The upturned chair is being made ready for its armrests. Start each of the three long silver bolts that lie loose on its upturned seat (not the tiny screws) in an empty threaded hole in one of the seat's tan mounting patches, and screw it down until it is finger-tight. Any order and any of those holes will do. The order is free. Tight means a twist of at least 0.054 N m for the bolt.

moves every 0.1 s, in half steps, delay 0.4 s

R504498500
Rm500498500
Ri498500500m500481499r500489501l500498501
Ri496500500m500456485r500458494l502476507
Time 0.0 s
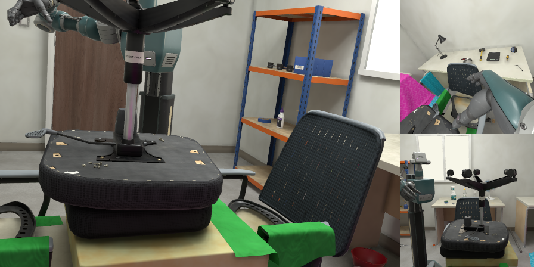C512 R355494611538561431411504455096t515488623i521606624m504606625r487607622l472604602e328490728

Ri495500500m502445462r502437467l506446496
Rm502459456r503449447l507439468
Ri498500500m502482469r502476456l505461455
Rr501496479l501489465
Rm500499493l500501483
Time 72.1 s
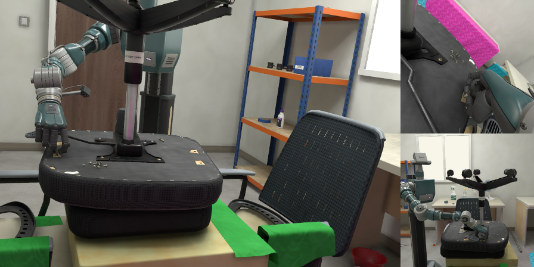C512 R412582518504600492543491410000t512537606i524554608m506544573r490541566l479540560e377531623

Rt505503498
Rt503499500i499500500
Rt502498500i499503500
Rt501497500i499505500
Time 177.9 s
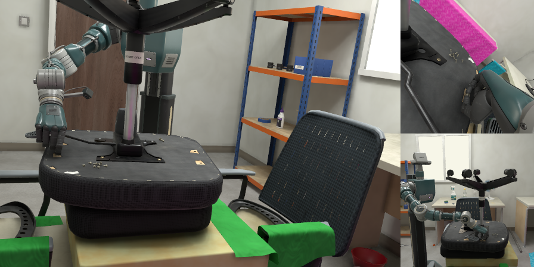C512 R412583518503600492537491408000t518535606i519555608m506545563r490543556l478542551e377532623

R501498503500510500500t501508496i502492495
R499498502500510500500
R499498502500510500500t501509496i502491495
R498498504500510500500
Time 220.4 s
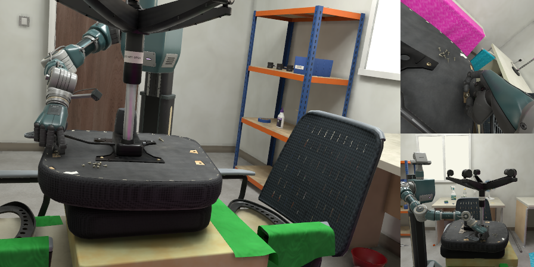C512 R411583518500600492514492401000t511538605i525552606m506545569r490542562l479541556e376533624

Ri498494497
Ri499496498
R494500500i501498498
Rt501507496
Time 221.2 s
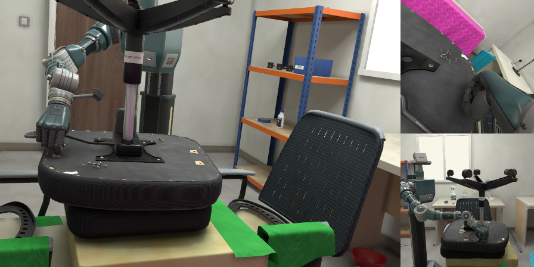C512 R412583518500600491514491401000t520540605i521551606m506545569r490542562l479541556e377533623

Rt494497499i502504500
Rt493495500i502507501
R494498500t495496500i501507502
Rt499498500i499505501
Rt503499500i497502501
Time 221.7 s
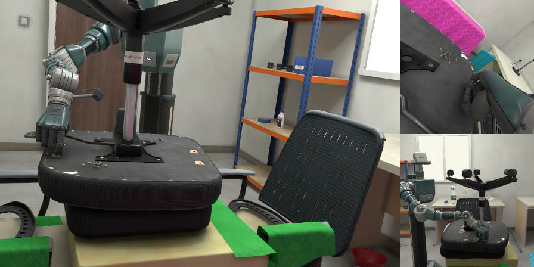C512 R412583518500600491514491401000t519539605i522551605m506545569r490542562l479541556e377533623

R504498502t504499500i497501500
R506498502t499500500i501500500
Rt500500501i498502500m500499504r500500502l500499501
R501500503t501500501i498502501m500499505r500498504l500500502
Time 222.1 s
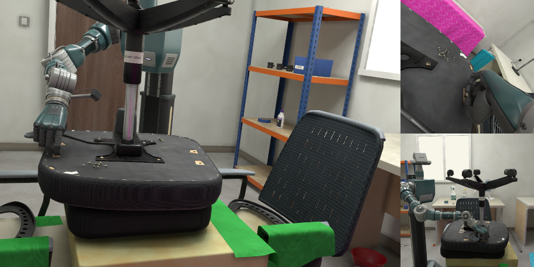C512 R411583517500600491514491401003t515534605i521558607m506545569r490542562l479541556e377533623

Rt502499501i497500501l500499504
Ri499496500r500499502l500499503
R502498501i500495500
Ri501495500
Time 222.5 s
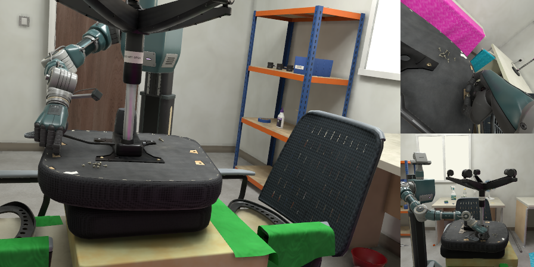C512 R411583518500600491514491401003t516534606i519560608m506544573r490541564l479540557e377533623

Rt500501500i500499500
Rt500504499i500498498m500500499r500500499l500500499
Rt501505498i501497497m500500497r500500497l501500497
Rt500503498i500498498
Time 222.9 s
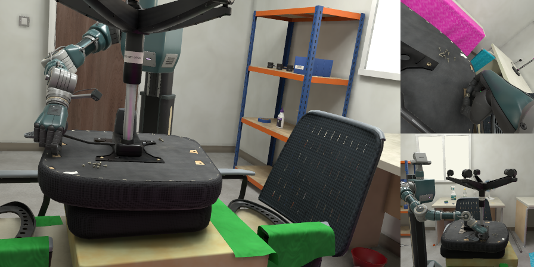C512 R411583517500600491514491401002t517533607i519556609m506543574r490540566l479539560e377533623

Rt500503499i500497499m500500497r500500497
Rm500500497r500500497l500500498
Rm500500497l500500498
R501498503t500503499m500500497r500501498l500501498
Rt501504498i501496498m500500497r500501498l500501498
hold
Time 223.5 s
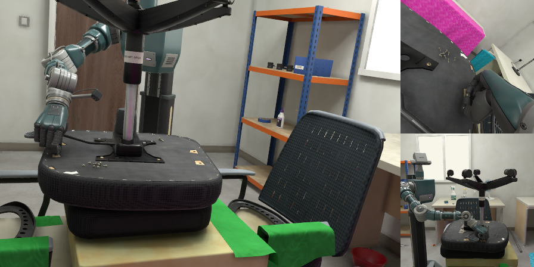C512 R411583517500600492514492401000t518535606i519556608m507544571r490540563l479539557e377533623

Rm500501498r499501498l500501498
hold
hold
Rm500500499r500501499
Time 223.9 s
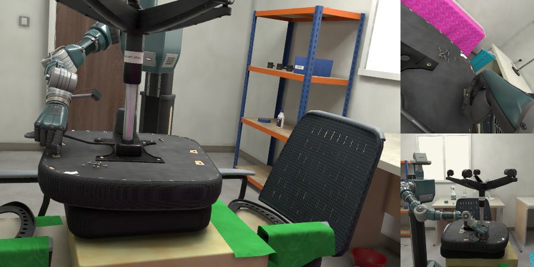C512 R411583517500600491514492401000t518535606i519555608m507544566r490541559l479541553e377533623

hold
Rm500500499r500501499l500501499
Rt500504499i501495498m500500499r500501499
Rt500504498m500500499r500501498
Rt500505498m500500499l500500499
Rt501508496i501493496m500500501r500500501
Rt500502499i500499499m500500502l500500501
Rt500497500i500505500m500500503r500499503l500500502
Rt499497500i502505500l501499503
Rt496498500i505502500m500500502r500499502
Rt493500500i507499500m500500502r500500502l501500502
Rt492502500i506497500m500500502r500500502
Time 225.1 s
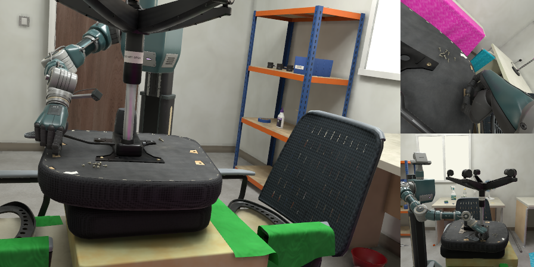C512 R411583518500600491514492401000t518536606i519555608m507545565r490543558l478542552e377533623

Rt495503500i503496500m500500502l500500501
Rt500505499i499494499r500500501l500500501
Rt505508498i496492497m500500501r500500501
Rt506509497i494491496m500500501l500500501
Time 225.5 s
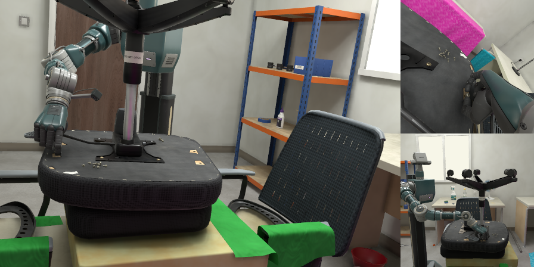C512 R411583518500600491514492401003t513534606i525558608m507545568r490542560l479541555e376533623

Rt506506498i496494497
Rt506506498r500500501
Ri498495497
Rt506506497m500500501
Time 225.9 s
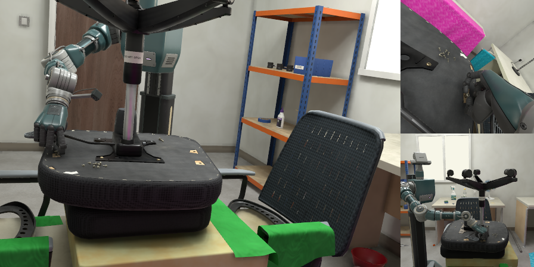C512 R411583518500600491514492401000t511538606i525552607m507544570r490542562l478541556e376533624

Rt506507496
Rt505507496i498496497
hold
R498498499t503506496
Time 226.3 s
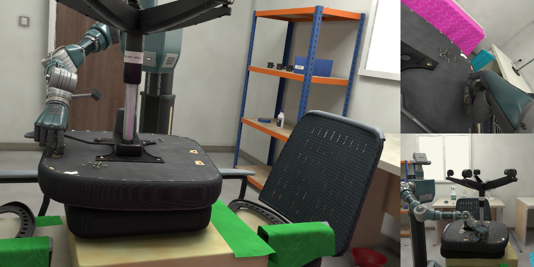C512 R412583518501600491514491401000t514537607i523552608m507544570r490542563l478541556e377533624

R496498500l501500501
Rt499495501i498506502
Rt499494501i498509502
Rt499494501
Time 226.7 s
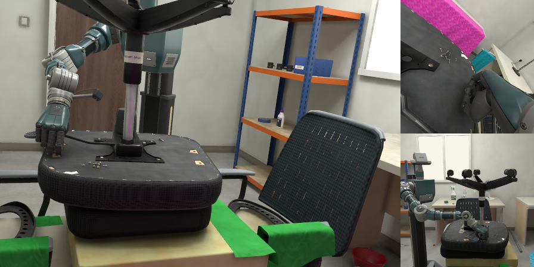C512 R412583518501600491514491401000t520539605i520551607m507544571r490542563l478541556e377533623

Rt496497500i502504500
Rt492500500i506500500
R504500502t490501500i509497500
Rt492502500i506496500
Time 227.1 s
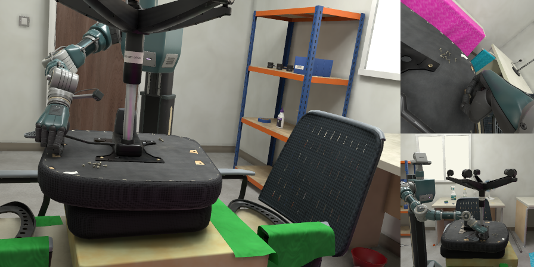C512 R411583517500600491514491401002t520534606i518558608m507545571r490542563l479541557e377533623

Rt497504500i502495499
Rt503507498i497493497
Rt506509497i495491496
Rt507507498
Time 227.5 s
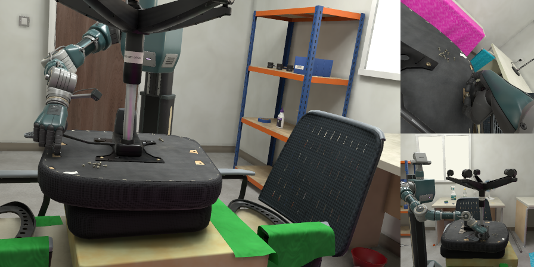C512 R411583517500600491514491401002t511534606i526558608m507545571r490542563l479541557e377533623

Ri497495498
R502498501
hold
Rt505506497
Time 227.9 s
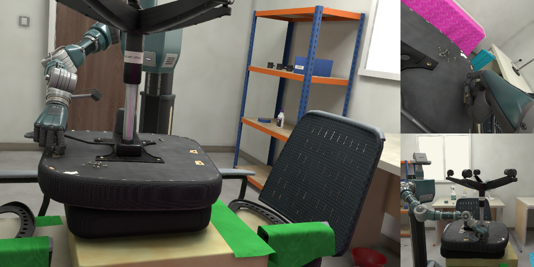C512 R411583518500600492514492401000t511538606i524551607m507545571r490542563l479541557e377533624

hold
hold
hold
hold
R498498499t500507497
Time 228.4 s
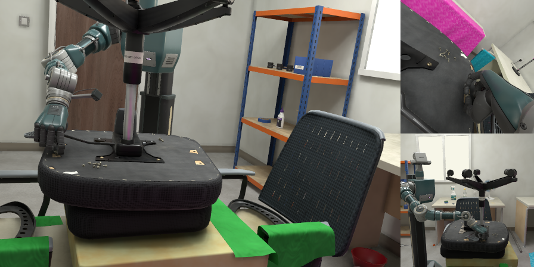C512 R412583518501600491514491401000t515537607i524551607m507545571r490542563l479541557e377533624

Rt497503498i500501499
Rt494498499i503506501
Rt494497499i504507501
Rt497498499i502506501
R502498501t503498500i498504501
Rt506498500i495503500
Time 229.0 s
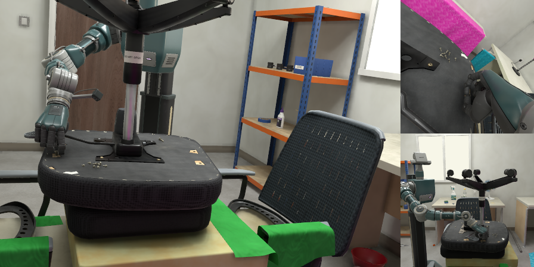C512 R412583518500600491514491401000t514536606i524552607m507544571r490542563l479541557e377533624

Rt506498500i494502500
Rt499500500i500501500
Rt501499501i498502500m500499503r500499502l500499501
Ri498502500r500500502l500498502
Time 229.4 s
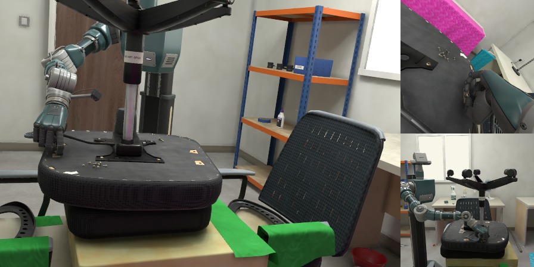C512 R411583517500600491514491401004t515533606i523559608m507545571r490542563l479541557e377533623

Rt502501501i496498500r500499503l500498502
Rt501505500i498495500
hold
Ri501495500
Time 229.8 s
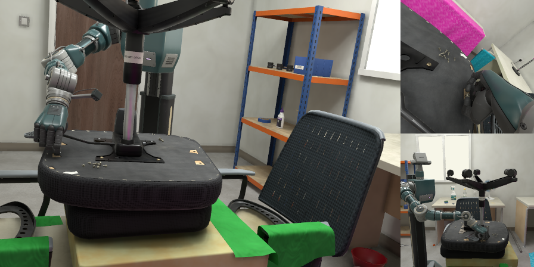C512 R411583517500600491514491401005t516532606i520561608m507544573r490541564l479540558e377533623

Rt501501498i501497498
Rt502511493i503489492m500500498r500500498l500501498
Rt503519487i504482486m500500497r500500497l501500497
Rt503522485i503480485m500500497l501501497
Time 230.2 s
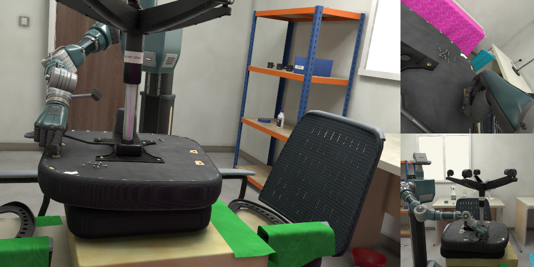C512 R411583518500600491514491401000t517535607i519556609m507543574r490541566l479539559e377533623

Rt502520487i501485490m500500497r500500497l501501497
R496498500t503520488i503483489m500500497r500500497
Rt503521486i504482487m500500497l500500498
R495500502t503522485i504481486m500500497r500500497l500500498
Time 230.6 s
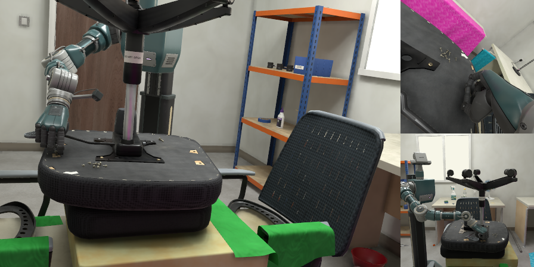C512 R412583518501600491514491401000t518540603i521550604m507544571r490541564l479539557e377533623

R497502503t504523484i505480484m500500497l500500498
Rm500500497r500501497l500501498
R497500503t504524483m500500497l500501498
R497500501i505480483m500501498r499501498
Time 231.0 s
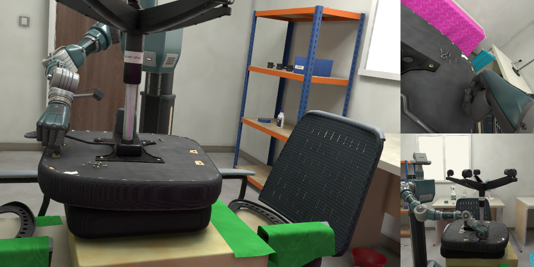C512 R413583518500600491514491401000t518540605i520549606m507544567r490540560l479540554e377533623

R497500501m500501498r499501498l500501499
hold
R498500504r500501499
Ri505479482r500501499
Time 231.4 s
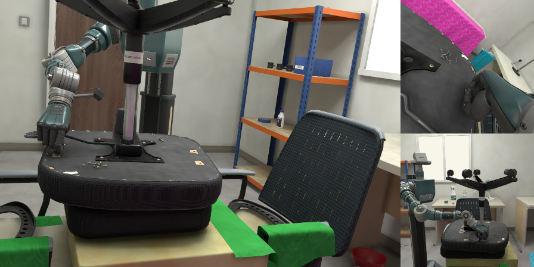C512 R413583518500600491514491401000t518541606i520550607m507544564r490541557l479541552e377533624

hold
hold
Rt504524482
R499500502
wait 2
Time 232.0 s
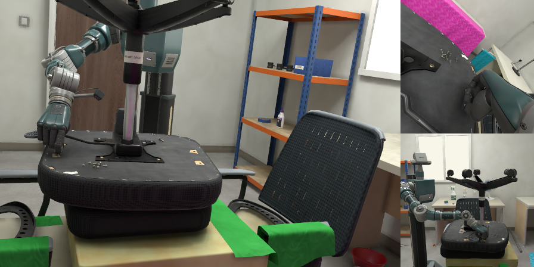C512 R413582518500600491514491401000t518541606i520550607m507545563r490543556l478542551e376533624

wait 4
R501500503
hold
hold
Rt504521485i505481485
Rt503520486i504482486
Rt504522484i505480484
Rt504524481i505479481
hold
hold
R500498500500502500500
R500498500500506500500
R502498501498508499500
R501500503499508497500
R501500503501508498500t504523483i505480482
R501500503500508500500t503519487i504483486m500501499r500501499l500500499
R501500503500508500500t504521485i505481484
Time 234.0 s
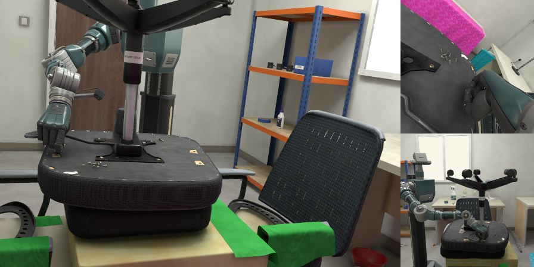C512 R413582518500600491510491401000t517541606i520550608m507545563r490543556l478542551e377533624

R501500503500508500500t503518488i504484487
R501498503501508498500t502514491i503487491
R501498503501508498500t502516490i503486490
R499498502500508500500t502512492i503489492
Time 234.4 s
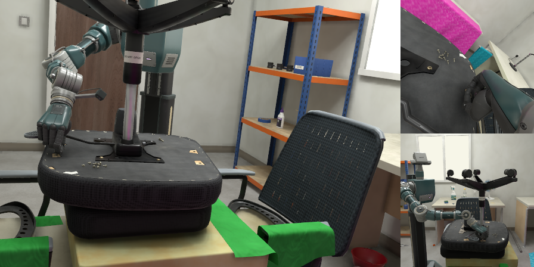C512 R413582518500600491505491401000t517541606i520550608m507545562r490543555l478542550e377534624

R501500503500508500500t502511494i502491494m500500501
R501500503498508499500t502513492i503488492r500500501l500500501
R499500502498508499500i502490492m500499501
R499498502500510500500t502511494i502492494m500499501r500499501l501500501
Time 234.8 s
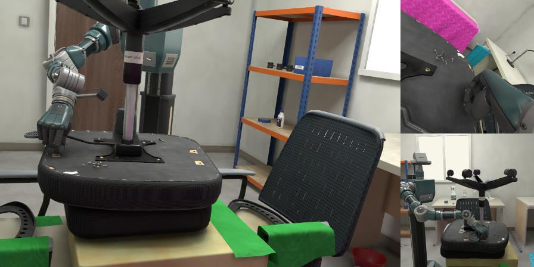C512 R413582518501600492500492400000t517541606i519550608m507546562r490544555l478542550e378534624

R499498502500510500500
R499498502500508500500t502512493i502490493
R499500502501508498500t503514491i503488491
R499500502501508498500t503516489i503486489
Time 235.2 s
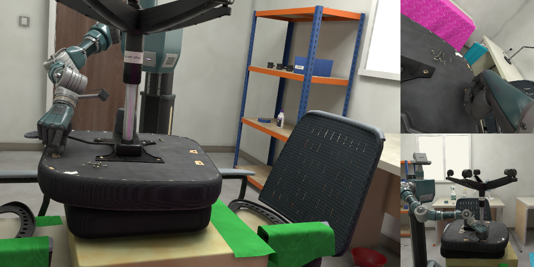C512 R413583519500600491493491401000t517541606i520550607m507545563r490543556l478542551e379535624

R499500502500508500500t503518487i504484488
R499500502500508500500t503521485i504482486r500501499
R501500503500498500500t504520486
Ri504483486
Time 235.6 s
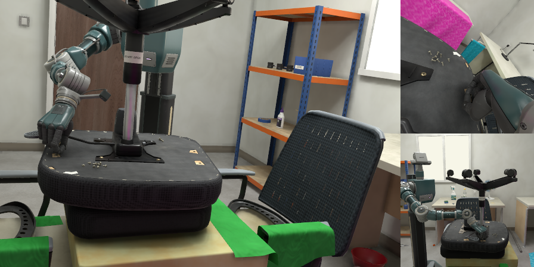C512 R413582518501600492488492401000t517541606i519550607m507545563r490543556l478542551e380535623

R499498502t503518487i504484487
Rt503519487r500499500
Ri504483487
Rt503516489i503486489m500500501r500499501l500500501
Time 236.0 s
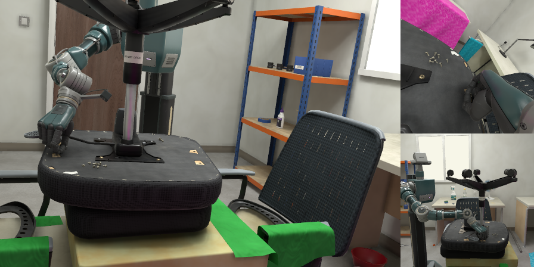C512 R413583519501600491486492401000t517541606i519550608m507545563r490543556l478542551e380535623

Rt502505496i501498495m500498503r499500503l501498502
Rt500491499i498512499m499499507r500497505l501497506
Rt500486500i498517501m499498508r500499505l501498507
Rm500500505
Rt500491501i499509501r500500502l500500503
Ri500503500m500501503r500500502
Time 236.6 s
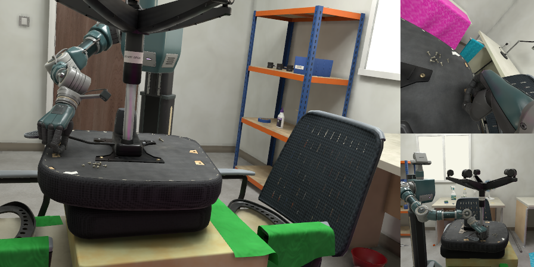C512 R413582519501600492487492401000t518541605i519553605m507543567r490542559l479540554e380535623

Ri499500500r500500502
Ri500499500r500500502
Rr500500502
hold
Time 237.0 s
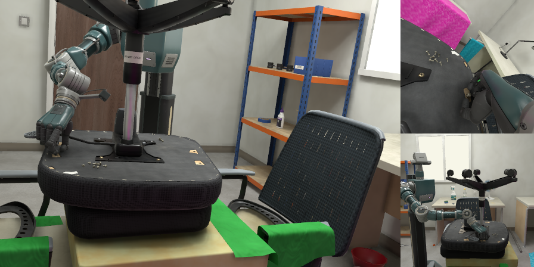C512 R412582519501600492486492401014t517527606i517568608m506543572r490541563l479539559e380535624

hold
Rr500499501
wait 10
R502500501499488502500
R502500501499476502500
R500498500499470502500
R502498501501468503500
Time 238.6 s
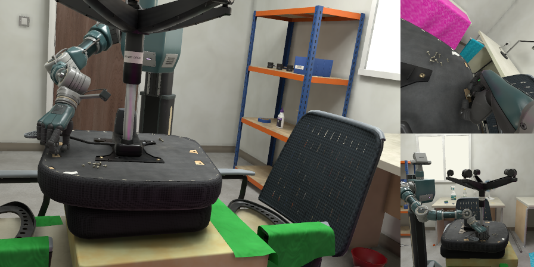C512 R413582519501600492487492401014t518526606i517568608m506543574r490540567l479539559e380535623

R502498501501468503500
R502500501499470502500
R502500501498470504500
R502498501498470504500
